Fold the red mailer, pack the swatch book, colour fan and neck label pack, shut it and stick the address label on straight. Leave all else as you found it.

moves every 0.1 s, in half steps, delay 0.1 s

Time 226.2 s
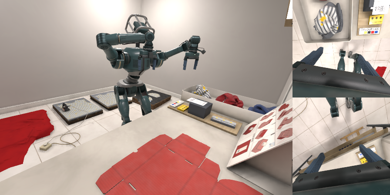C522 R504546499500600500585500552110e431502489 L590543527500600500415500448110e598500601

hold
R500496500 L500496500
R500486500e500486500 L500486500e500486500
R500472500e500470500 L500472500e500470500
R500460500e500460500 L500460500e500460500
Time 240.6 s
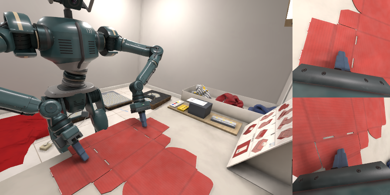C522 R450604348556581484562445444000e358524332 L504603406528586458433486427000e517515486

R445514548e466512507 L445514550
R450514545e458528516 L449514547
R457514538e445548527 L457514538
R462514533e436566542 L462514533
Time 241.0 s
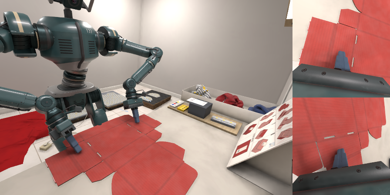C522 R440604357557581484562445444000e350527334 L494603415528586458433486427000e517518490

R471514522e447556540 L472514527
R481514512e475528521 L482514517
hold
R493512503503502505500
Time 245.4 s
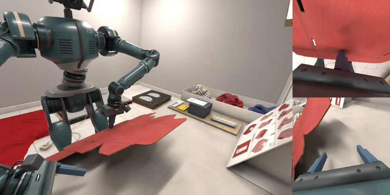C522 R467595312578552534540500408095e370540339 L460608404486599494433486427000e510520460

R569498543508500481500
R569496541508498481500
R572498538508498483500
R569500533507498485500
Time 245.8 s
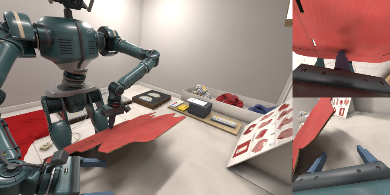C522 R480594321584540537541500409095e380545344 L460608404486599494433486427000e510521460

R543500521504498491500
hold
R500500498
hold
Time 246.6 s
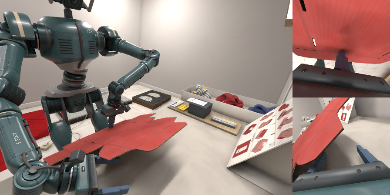C522 R490594325586533540542500409095e391545349 L459607405486599494433486427000e510520460

L508468493485498476500
L508464489482498470500
L511466486482496470500e493476476
L518474481482496470500
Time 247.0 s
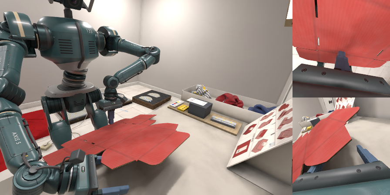C522 R490594325586533540542500409095e391545349 L461601403501599485432490427000e510516458

L521480476482498470500
L525482470482498470500
L527486469484498470500
L529492469484500470500
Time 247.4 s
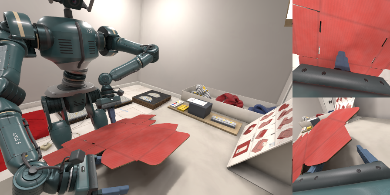C522 R490594325586533540542500409095e391545349 L466596397526592470432496426000e508513453

L529498471482500470500
L521518478479498471500
L513536484481500475500
L508536491487500485500
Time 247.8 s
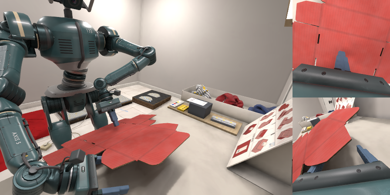C522 R490594325586533540542500409095e391545349 L471598392545579459433500426000e504516447

L505528497
L502528498
L500534500
L500530500
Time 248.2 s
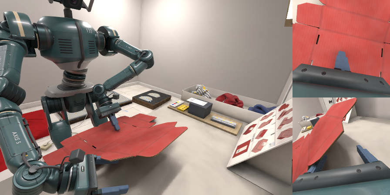C522 R489594325586533539542499409095e391545349 L472602391550574455433500426000e501521445

hold
hold
L498520502
R502496502502500498500
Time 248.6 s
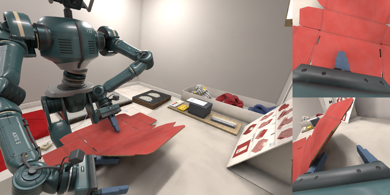C522 R489594325586533540542499409095e391545349 L473603391550574455433500426000e501522445

R495478513506492493500
R486458526509484486500
R478454536511478486500
R471464543508474489500
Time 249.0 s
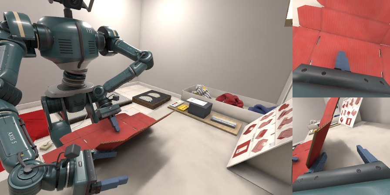C522 R487588329584524548550499413095e389546348 L473603391550574455433500426000e501522445

R466474546506472493500
R461482547502468498500
R464490546499468504500
R471492541494468507500
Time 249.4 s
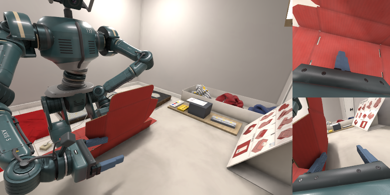C522 R480582340572520566567499426095e384546347 L473603391550574455433500426000e501523445

R478494536490468508500
R484496536488468510500
R487500542488470510500
R490504549490470508500
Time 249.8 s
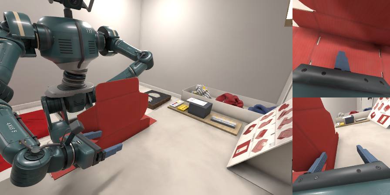C522 R475581348554530579583499444095e386542345 L473603391550574455433500426000e501523445

R485512552490476508500
R479520551489484506500
R472532545491490506500e463508492
R473536539491494504500e465508493
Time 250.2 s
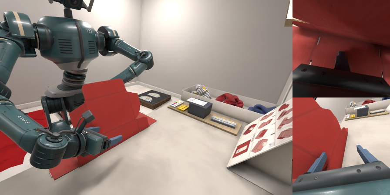C522 R470584359538539584591500458095e385542344 L473603391550574455433500426000e501523445

R485526523
hold
hold
hold
hold
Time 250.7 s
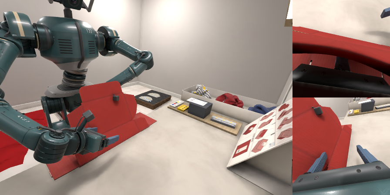C522 R467587362536542583592500460094e381542343 L473603391551574455433500426000e501523445

R501506504
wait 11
R518486483504504499500
R533468460511508496500
R528472445512514492500
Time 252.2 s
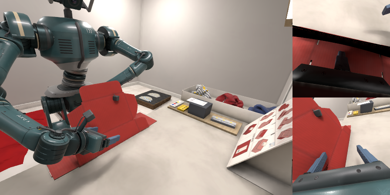C522 R469585360537540584591500459095e382542343 L473603391550574455433500426000e501523445

R511484437510520492488
R502492433509522494500
R498496432509520496477
R485498434505518497500
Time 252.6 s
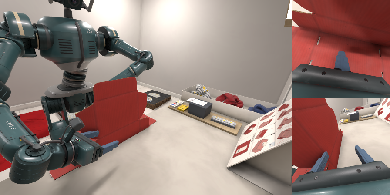C522 R472581347551532580585500447080e385541344 L473603391550574455433500426000e501523445

R471500433500514500485
R461506431497512504500
R461504431497512504489 L498514502505502505500
R461504431498510502500 L498492500508502510500
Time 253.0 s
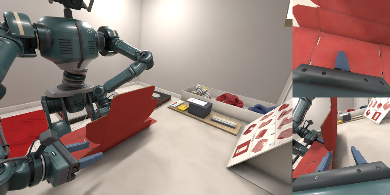C522 R465581332559532574578500438056e384539342 L473603391550574455433500426000e501523445

R461506435495510503488 L500472498513500515510
R462506466495508505500 L503470496513498515508
R460508496492506507500 L500486498511500515500
R459510510492504507500 L500498498512500513500
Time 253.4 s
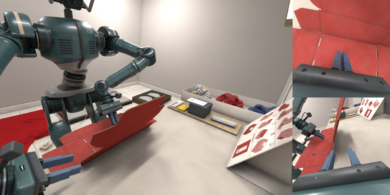C522 R457582321563536569574500433040e381537340 L472599390543582461433500426006e503517446

R457510509492506507487 L503500496512500513513
R444514521492508509500 L503502495515500517500
R426520533489508512485 L503502495518500520522
R418520548489508512500 L503504495522498523500
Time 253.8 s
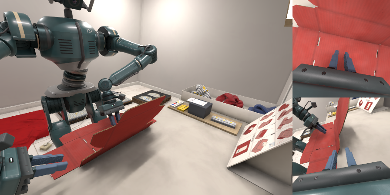C522 R445585325563544563571500429022e360538338 L473599389533590470433500426023e505514448

R420518561490508510493e383464510 L503504495521498525516
R424518568490508510500 L503504495521500525500
R426520570492506511500 L503504495522500523516
R426520572492506509500 L504506493522498523500
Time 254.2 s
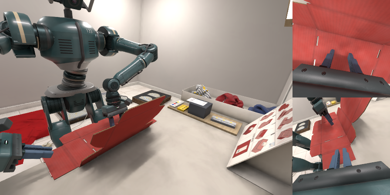C522 R427589339563555555565500424011e334531340 L474600388516598486433500426048e506512449

R426520572492506509496 L502506492521498525516
R429524573489504506500 L501512496517500518500
R434530572483502503495 L500522500508500510505
R441536567478498499500 L500530500
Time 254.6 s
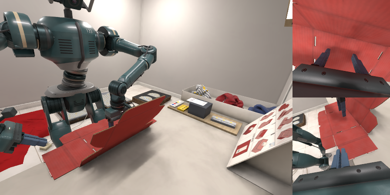C522 R411594354563562547562497422000e318519345 L474602387501600500434500425070e505515448

R452540562471492494500 L500532500500500500500
R467542552468488489500 L500520500
R477542542470488488500 L500518500
R482542537470486488500
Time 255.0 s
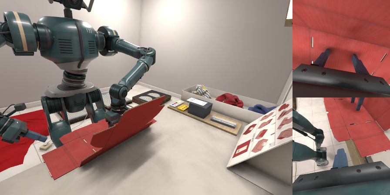C522 R402603367564568536566476428000e313513348 L474605387500600500434500425070e504517447

R484540536470486490500
R489526524479492494500
hold
hold
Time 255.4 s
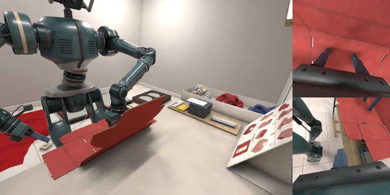C522 R399609374566569528568459439000e312516349 L474605387500600500434500425070e504518447

hold
R500502498500498500500
R502502500
R507502506
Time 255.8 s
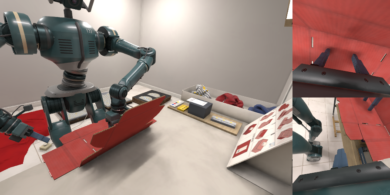C522 R399609374566569529569459440000e312516349 L474605387500600500434500425070e504518447

R512504511
R514504513
R514504511
R514504511
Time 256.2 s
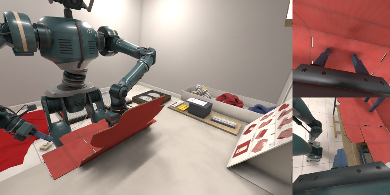C522 R401610376566569529569459440000e313518348 L474605387500600500434500425070e504518447

R513502515
R514502513e502514502
R512504509500502502500
R512508511
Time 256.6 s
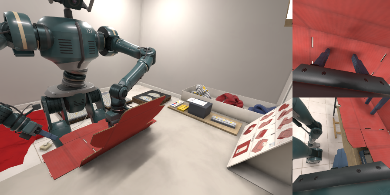C522 R404610380567568529569459440000e315520347 L474605387500600500434500425070e504518447

R516506512
R531504529
R550506551
R563506562500502502500
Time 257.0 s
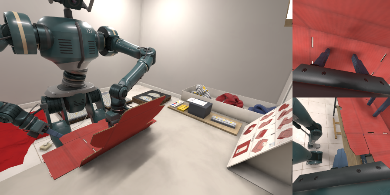C522 R408611384567568529569459440000e314527351 L474605387500600500434500425070e504518447

R566504565
R566504567
R564504565
R551504548
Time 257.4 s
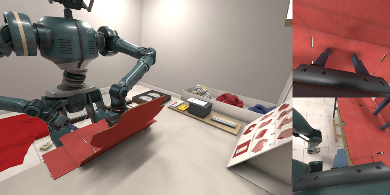C522 R424612400566569529568459439000e318548362 L474605387500600500434500425070e504518447

R534504522
R522496505
R513484499
R507474495502500502500
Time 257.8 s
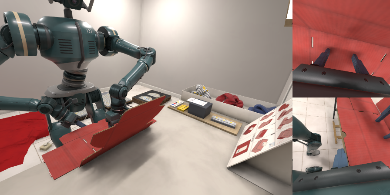C522 R430611405566569529568459439000e323558368 L474605387500600500434500425070e504518447

R507468495504500503500
R510466492509500508500
R512464490517500518500
R517460489522500523500
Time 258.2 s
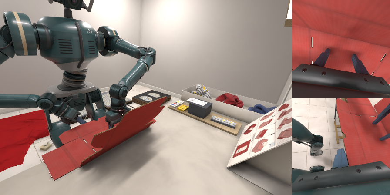C522 R431605404562572532571467437000e325557366 L474605386500600499434500425070e504518447

R519458486524500523500
R524460483524500523500 L499518506
R529462478524500523500
R534468472517500516500
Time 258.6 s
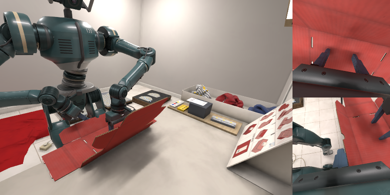C522 R434597402548575545574492434000e334556358 L474605386500600499434500425070e504518447

R537478469509500508500
R542488466
R545494462
R543504462
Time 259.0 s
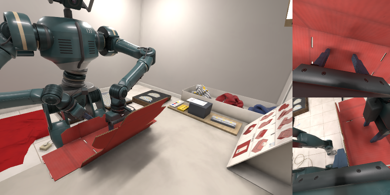C522 R442592395543576549575500434000e343557354 L474605386500600499434499425070e504518447

R543512462
R540524464
R536536467
R523530476
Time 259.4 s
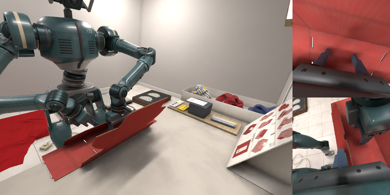C522 R450596388543575549575501434000e351558353 L474605386500600499434499425070e504518447

R513516486
hold
hold
hold
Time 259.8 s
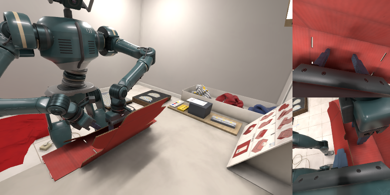C522 R451597387543575550575501434000e353558354 L474605386500600499434499425070e504518447

hold
hold
hold
hold
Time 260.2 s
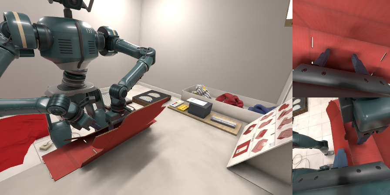C522 R451597387543575550575501434000e353558354 L474605386500600499434499425070e504518447

hold
hold
hold
hold
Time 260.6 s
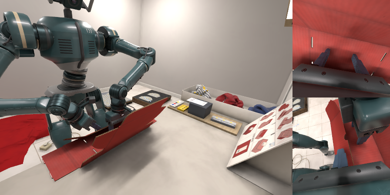C522 R451597387543575550575501434000e353558354 L474605386500600499434499425070e504518447

hold
hold
R483488503
R458470514
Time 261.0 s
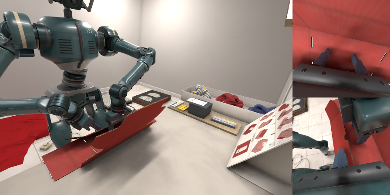C522 R451598387543575550575501434000e353558354 L474605386500600499434499425070e504518447

R436476515
R422490512
R413508498
R406520480500500500500
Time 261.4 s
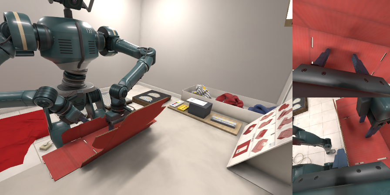C522 R436593390544575549575500433000e340554352 L474605386500600499434499425070e504518447

R412526461500506500500
R425526448500514500500
R445526450500526502500
R465522460497530504500
